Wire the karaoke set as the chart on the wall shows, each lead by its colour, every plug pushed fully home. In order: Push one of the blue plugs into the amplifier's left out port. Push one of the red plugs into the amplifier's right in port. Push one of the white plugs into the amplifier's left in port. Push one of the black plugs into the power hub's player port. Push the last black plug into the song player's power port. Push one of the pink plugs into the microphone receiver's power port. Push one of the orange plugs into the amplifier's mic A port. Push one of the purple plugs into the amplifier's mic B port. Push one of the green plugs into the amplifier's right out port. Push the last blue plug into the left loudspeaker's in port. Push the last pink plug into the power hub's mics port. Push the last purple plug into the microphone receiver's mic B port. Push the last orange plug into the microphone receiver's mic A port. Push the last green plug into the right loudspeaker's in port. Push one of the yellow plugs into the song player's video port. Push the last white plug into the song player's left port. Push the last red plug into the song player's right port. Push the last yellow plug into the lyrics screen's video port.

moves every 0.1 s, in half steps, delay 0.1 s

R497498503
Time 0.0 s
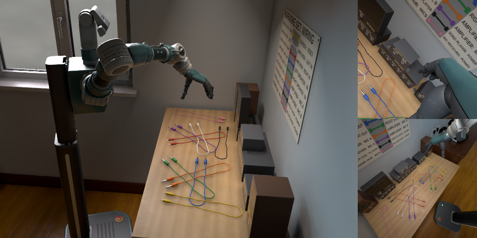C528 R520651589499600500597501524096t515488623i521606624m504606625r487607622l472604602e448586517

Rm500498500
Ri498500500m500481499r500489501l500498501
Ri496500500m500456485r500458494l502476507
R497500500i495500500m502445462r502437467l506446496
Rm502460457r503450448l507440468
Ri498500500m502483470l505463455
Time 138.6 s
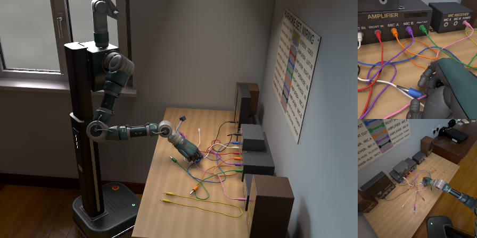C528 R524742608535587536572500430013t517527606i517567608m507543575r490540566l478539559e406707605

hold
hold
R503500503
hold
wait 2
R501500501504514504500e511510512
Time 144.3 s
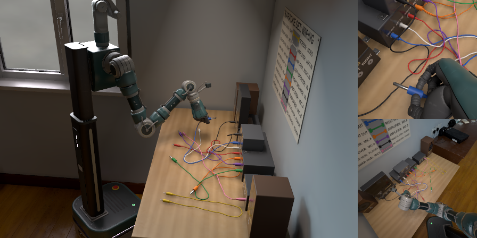C528 R545723678545579541511541409002t519535607i518559609m506545563r490542556l478542551e460722650

R536506618513510501500e536484592
R539510618513510501500e533478589
R540516617511510499500e530474586
R541520615511510499500e528470582
R544526612511512499500e528466579
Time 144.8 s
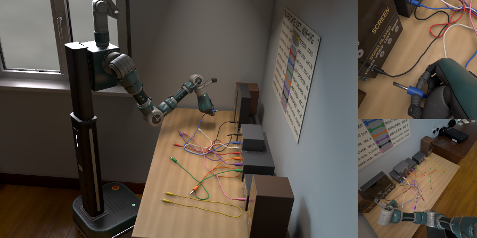C528 R556727709549575544502550413002t519535607i518559609m506545563r490542556l478542551e468716674

R548532608513512498500e529460575
R555542601513510498500e533454568
R560554589513510498500e540448557
R556556564511508499500
R544550532
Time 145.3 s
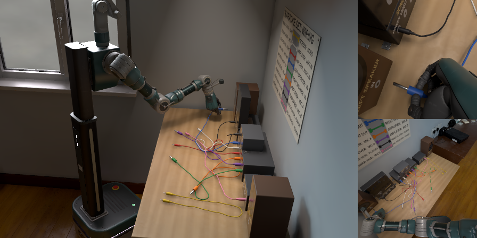C528 R571739734553571547494558419002t519535607i518559609m506545563r490542556l478542551e477703690

R526532510
R510514498
hold
hold
hold
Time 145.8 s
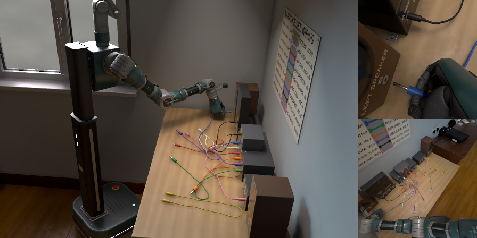C528 R575743735553570547494559419002t519535607i518559609m506545563r490542556l478542551e479701691

hold
hold
R494498497
hold
hold
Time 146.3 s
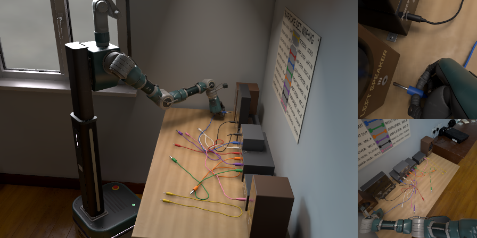C528 R574743735553570547494559419002t519535607i518559609m506545563r490542556l478542551e479701691

hold
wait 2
R511498499
R521498500
R520496499
R510498498
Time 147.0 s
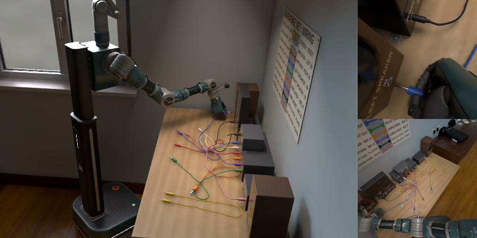C528 R578743735553570547494559419002t519535607i518559609m506545563r490542556l478542551e482698691

R506496497
R504494498
R506492497
R507490495
hold
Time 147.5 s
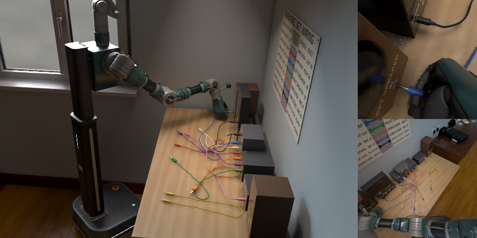C528 R580742734553570547494559419002t519535607i518558609m506545563r490542556l478542551e484697691

R499494499
hold
hold
R499492499
R501488496
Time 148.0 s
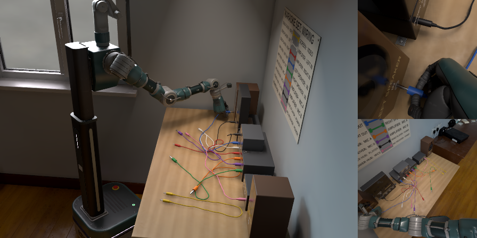C528 R580742734553570547494559419002t519535607i518558609m506545563r490542556l478542551e484697691

R504490496
R507494498
R511494499
R514494499
R517494499
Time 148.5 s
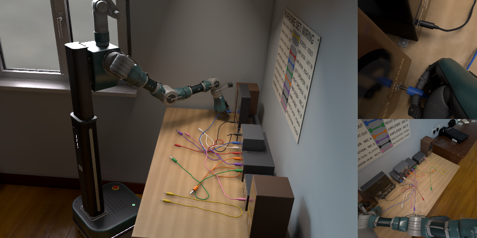C528 R583741734553570547494559419002t518535607i518559609m506545563r490542556l478542551e486694692

R514494499
R511492499
R511492502
R512492505i505478485r500501500
R512492505500500497500
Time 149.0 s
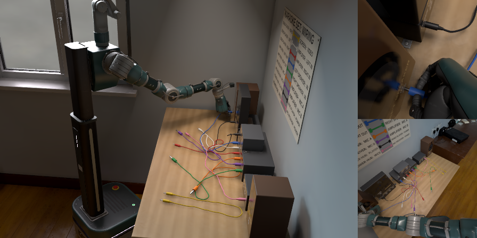C528 R584741734553571547493559419002t516536606i518559609m506545563r490542556l478542551e488692692

R516492503500502494500
R521492500500504492500
R524492500499506489500
R523492499500504492500
R514490499500502494500
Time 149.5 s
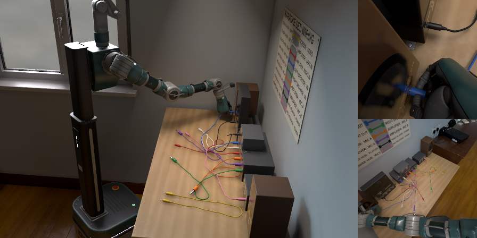C528 R587741733558568544493558419001t516536606i518560609m506545563r490543556l478542551e489690693

hold
hold
R503494500t504520487
R497498500t504514492i504484489m500499503r500499502l500499501
Rt502502498i501496495m500498507r500499504l501498505
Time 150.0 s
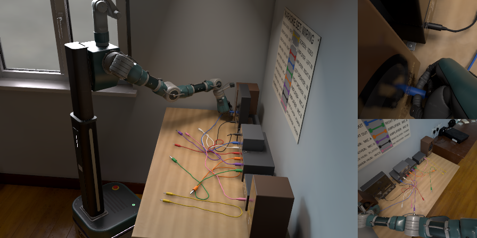C528 R587741733559568544493559419001t516536606i518559609m506545563r490543556l478542551e488691693

R494496500t502493500i500506498m500500508r500497507l500499506
R490484499t501491501i499508499m500499508r500498507l501498507
R479472497499496499500t500491502i499508500m500500505r500499505l501499505
R460458485494482500500t500496500i500503500
R443448470490464499500r500500501l500500501e467564446
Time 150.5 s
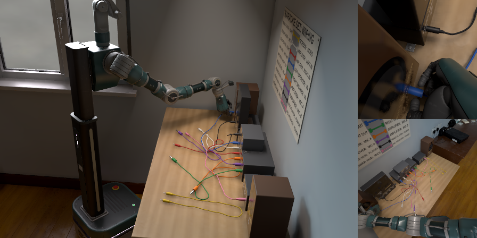C528 R584736732557568546498557418014t517526607i517568607m506544574r490540565l479539559e484697691

R437452462487452499500i500499500e478562413
R436464458486448498500t500501500e487552404
R438474455486446498500e483542409
R437480454486446495500e478536410
R439484451486446495500
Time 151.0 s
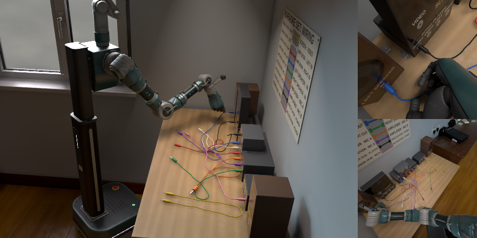C528 R567727721535573558536547420013t518527606i517567607m506544574r490540566l479539560e478710668

R439488451487448494500
R442490448488448492500
R441492446488448492500
R442494448490448491500
R442498448491448489500e470498393
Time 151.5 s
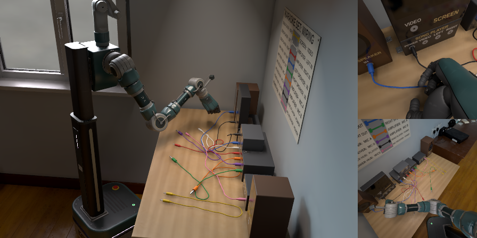C528 R551725708512578561573535441013t518527606i517567607m506544574r490540566l479539560e471715643

R442502448491448489500
R443502446492448488500
R445504448495448488500
R446508449495448488500
R446510449496448486500
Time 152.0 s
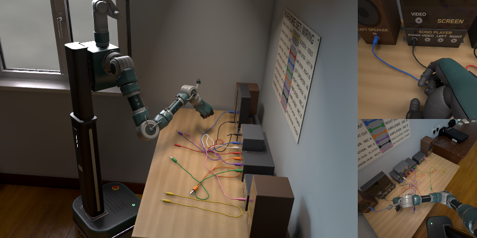C528 R536726694492582557595523480013t518527606i517567607m506544574r490540566l479539560e461711615

R448512450498448485500
R447516452499448486500
R449520452501448487500
R452522454502448486500
R455526457502448486500
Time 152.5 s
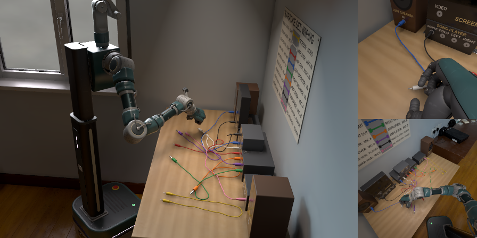C528 R522731680478584550596510526013t518527606i517567607m506544574r490540566l479539560e448699595

R458534460504448487500
R464540465505450488500
R475542474505464491500
R484540485503480494500
R490526493
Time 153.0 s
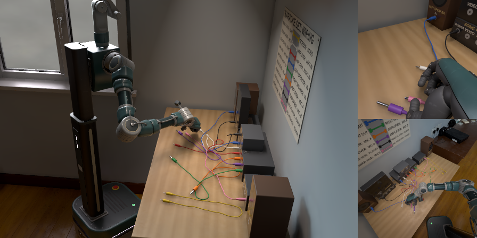C528 R515741672469585543581500558013t518527606i517567607m506544574r490540566l479539560e444694589

R496510499
hold
hold
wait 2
R499498504
hold
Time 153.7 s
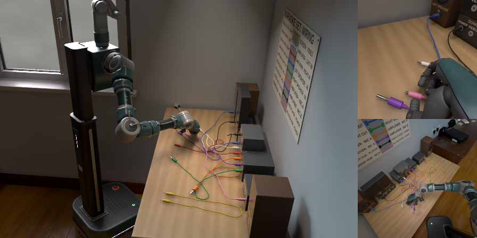C528 R514742671469585543581500559013t518527606i517567607m506544574r490540566l479539560e444694589

R499500504
hold
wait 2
Rt500501500i500499500
Rt500505498i501494498m500500499r500501499l500500498
Rt500501500i500498500m500500501r500501500l501500500
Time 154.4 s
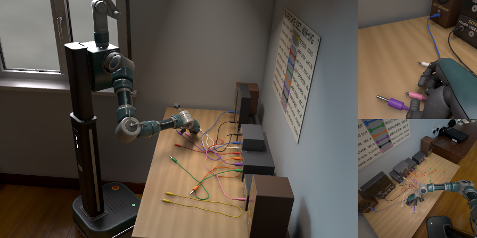C528 R514742672469585543581500559011t518529606i518565607m506544574r490540565l478539559e444694589

Rt500506498i501494498m500500498r500501498l501501498
Rt500498501i500502501m500500501r500500501l500500501
Rt500498501l500500501
hold
hold
R503514503500496500500
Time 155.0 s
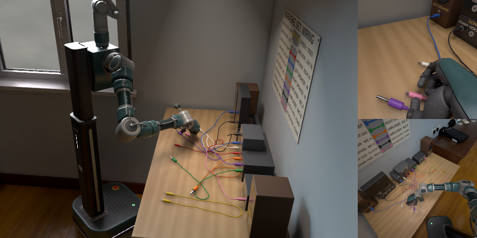C528 R514742672469585543581500559010t518529606i518565607m506544574r490540566l479539560e444694589

R509528505500492500500
R509534505
R503532503
R499526501
R497520500
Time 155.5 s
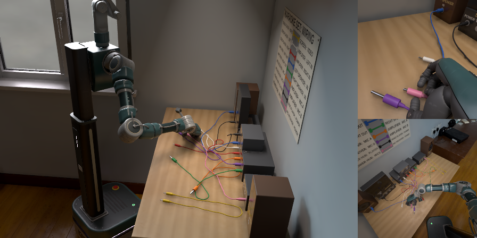C528 R516750672467585542579500562011t518529606i518565607m506544574r490540566l479539560e446697592

R499512501
hold
R497508500500498500500
Ri499500501
Rt498500501
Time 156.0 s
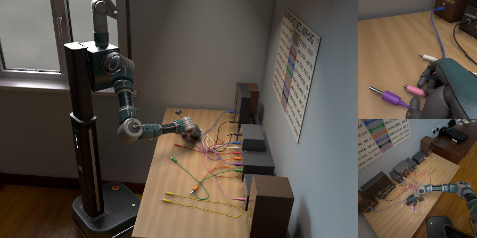C528 R516751672467585542578500562011t519529606i518565607m506544574r490540566l479539560e446697592

hold
R497506500t499504501i500496501
R497504500t499505500i500495500
R497502500
Ri501495500
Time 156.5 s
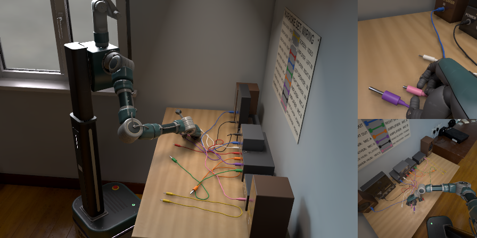C528 R516750672467585542578500562005t519532606i518561608m506544574r490540566l479539560e446697592

Ri501495500
Rt499502500i501495500
R499500501t499500500i500499500
Rt500506497i501493496m500500499r500500499l500500499
Rt501515492i503486491m500500497r500500497l500500497
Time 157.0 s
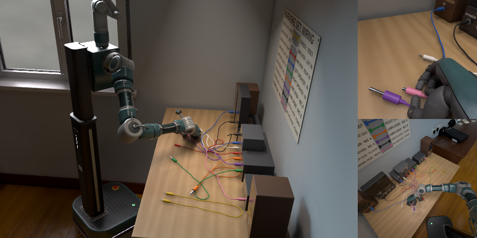C528 R516750672467585542578500562002t518533606i519557608m506544574r490540566l479539560e446697592

Rt502518490i504483489l501500497
Rt501515492i503486491m500500497r500500497
Rt500511495i502490495m500500497r500500497l501501497
Rt500510495m500500497
R499490501t500511495i502489494m500500497r500500497l500500498
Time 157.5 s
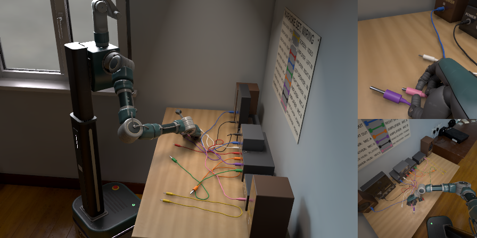C528 R516750672467585542578500562000t518535606i519556608m507544569r490540561l479540555e446697592

R500476500500504500500t501513493i503487492m500500497r500501497l500500498
R504442490500516500500i502487493m500500497l500500498
R509412478499530499500t501510495i502490494m500500497r500501497l500501498
R514406467499542499500t501511494i502489493m500500497
R519418458499550499500t501513493i501487492m500501498r500501498l500501499
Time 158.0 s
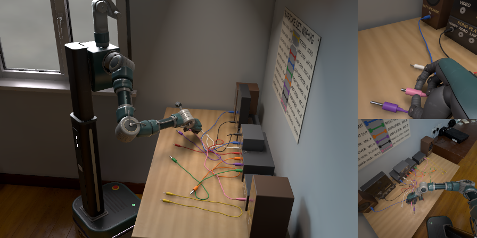C528 R518735668476585547589500546000t518535606i519556608m507544564r490541557l479541552e441692587

R522434452500554500500t502515491i503485490m500501498l500501499
R524442452500554500500t502517490i504483489r499501499
R526450451500554500500t502519488i504482487
R527456449497554500500t502521486i504480485
R530462446497554500500r500501500
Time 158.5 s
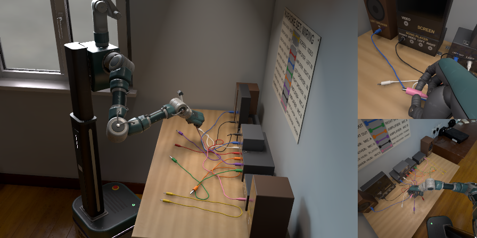C528 R526720655501586552600500499000t518535606i519556608m507545562r490542556l478542551e431695588

R531466447499554501500
R533472446499554501500t502521487
R534474447497554500500
R534478447497554500500
R536480449499554501500
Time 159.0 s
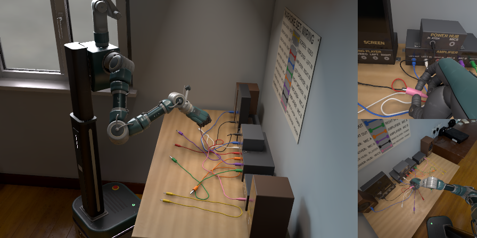C528 R536712640525586544588500452000t517535606i519556608m507545562r490543556l478542551e433702595

R537484447499556501500
R540488447497556503500e553510518
R541494448497554503500e558504517
R541496448499554501500e560502520
R543500450499554501500
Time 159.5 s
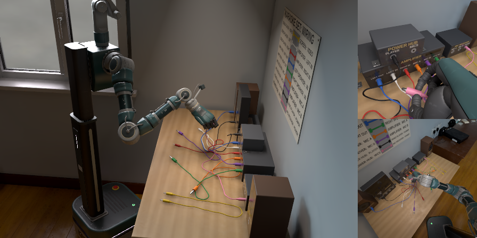C528 R547710625541587527554500416000t517535606i519556608m507545562r490543556l478542551e446705601

R546504449499554501500
R548510452497554503500
R551518455499554501500t502519488i504481486e572492527
R556530459499554501500t501516490i503484489r500500499e574488532
R557540460500550503500t501514492i503486491
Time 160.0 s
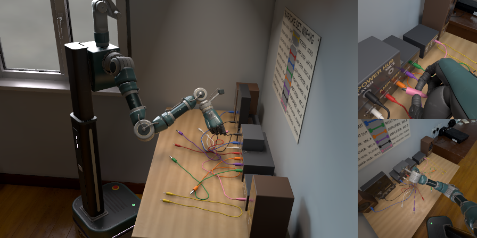C528 R561714611547588504507500400000t517535606i519556608m507545562r490543556l478542551e465704608

R551540473499532501500t501516490i503484489
R536536487500514500500t502518489i504482487
R518520495t502520488i504481486
Rt502521487i504480485
Rt502517490i504483488
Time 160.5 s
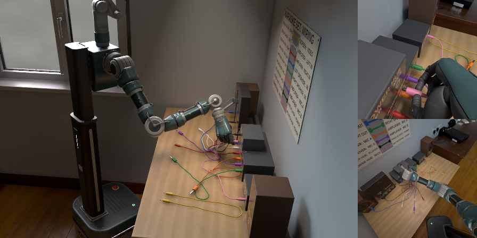C528 R570721607547588496492500400000t517535606i519556608m507545562r490543555l478542551e472703614

Rt501512493i503487491m500501499r500501499l500501499
Rt500509495i502489494
hold
R499498499499502499500m500500501l500500501
R501496496500508497500
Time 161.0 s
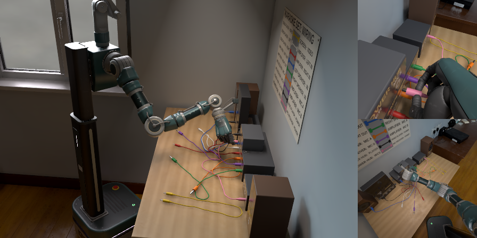C528 R570721607547588496492500400001t517535606i519556608m507546562r490544555l478543550e472703614

R507494495500510497500
R508494497500506497500
R507496498t501510495r500500501
R506496500
R506496500
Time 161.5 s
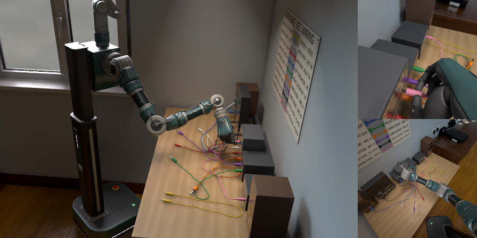C528 R573720606548587494487500401001t516535606i519555608m507546563r490544555l477542551e475702615

R503498500
R504498501t502512494i502488492
Rt503514492i503486490
Rt503516491i502484489
Rt504518489i501483487
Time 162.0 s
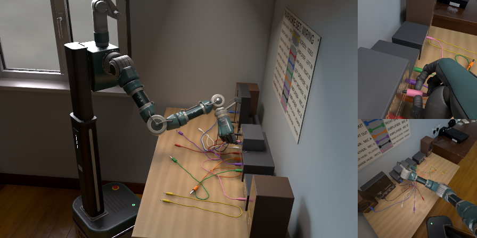C528 R573720606548587494487500401001t514535606i520556609m507546563r490544556l477542551e475702616

Rt505520488i503481485
Rt506521487i504480484
hold
R496500502
R490500499
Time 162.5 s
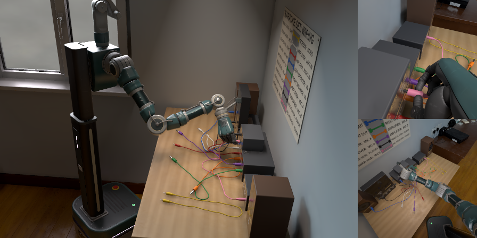C528 R573720607548587494488500401001t515535606i518556609m507546563r490544556l477542551e475702616

R487500499
R486498501t504517490i504483487
Rt503513493i503486490m500500499r500500499l501500499
R493498502t502510495i502489493
hold
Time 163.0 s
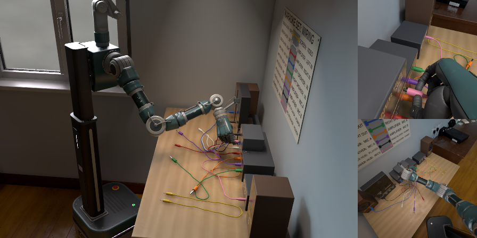C528 R571720606548587494488500401001t516535606i520556609m507546562r490544555l478542550e474703615

Ri501490493
hold
hold
hold
R496496499
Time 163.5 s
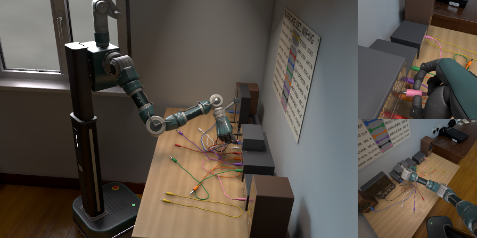C528 R571720606548587494487500401001t515534607i524555608m507546562r490544555l478542550e474703615

Rt504511495m500499501r499500501l500500501
hold
hold
R497502500498512493500
R497504500497524489500
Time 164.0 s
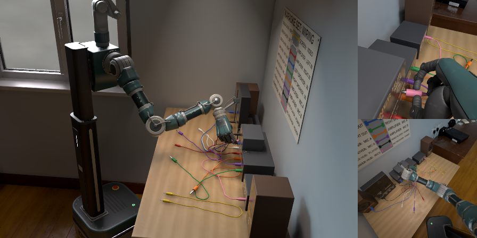C528 R571720606549587492484500401001t516534607i524555608m507545563r489543556l478542551e474703616

R497506500496528486500e514504521
R497506500496528486500
Rt505511494i497490493
R497500500500506497500
hold
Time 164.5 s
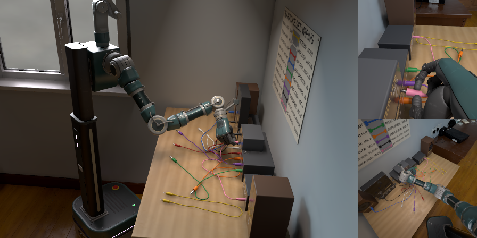C528 R571722606554582481467500406001t518534607i519556608m507545563r489543556l478542551e476705620

Ri501490494
R497498500
hold
R497496500501496501500
R497494500503486506500
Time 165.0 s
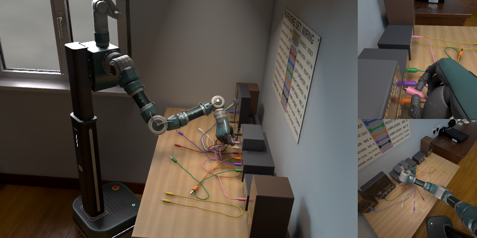C528 R571722606554582482468500405001t518534606i519555608m507545563r489543556l478542551e476705620

R499494501503476508500
R499492501505472510500
R499494501505476510500
R499494501502486504500
hold
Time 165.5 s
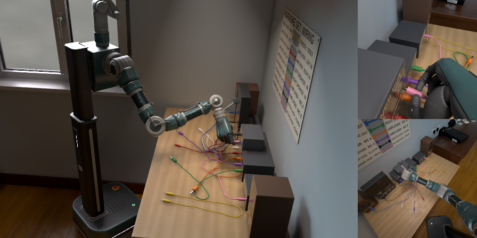C528 R572721606550586495487502401001t519534606i519555608m507545563r489543556l478542551e473704615

R497498500
Rt501511495
hold
hold
R497498500500494500500
